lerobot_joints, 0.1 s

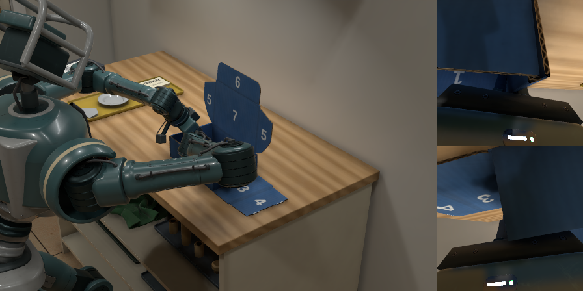R joints 102 38 -117 119 33 -67 101, 537 -126 44, 79 3 -61, -3 100 1, 2. L joints 82 31 -87 105 46 -83 69, 553 103 30, 61 5 -79, 6 99 12, 14. Torso joints 257. Base. Camera -378 -1295 964, 51 71 -50, 81 -58 0
{"right_j1.pos": 102.5, "right_j2.pos": 37.5, "right_j3.pos": -116.5, "right_j4.pos": 119.2, "right_j5.pos": 33.1, "right_j6.pos": -67.4, "right_j7.pos": 100.8, "right_grip.pos": 2, "left_j1.pos": 81.9, "left_j2.pos": 31.3, "left_j3.pos": -87.1, "left_j4.pos": 104.8, "left_j5.pos": 46.0, "left_j6.pos": -83.3, "left_j7.pos": 69.5, "left_grip.pos": 13, "t1.pos": 256.8, "forward.pos": 0.0, "left.pos": 0.0, "turn_left.pos": 0.0}

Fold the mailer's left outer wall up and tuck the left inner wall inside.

{"right_j1.pos": 101.2, "right_j2.pos": 37.1, "right_j3.pos": -117.5, "right_j4.pos": 118.5, "right_j5.pos": 32.7, "right_j6.pos": -66.8, "right_j7.pos": 100.9, "right_grip.pos": 0, "left_j1.pos": 81.9, "left_j2.pos": 30.7, "left_j3.pos": -87.5, "left_j4.pos": 104.1, "left_j5.pos": 45.5, "left_j6.pos": -83.8, "left_j7.pos": 69.4, "left_grip.pos": 9, "t1.pos": 256.0, "forward.pos": 0.0, "left.pos": 0.0, "turn_left.pos": 0.0}
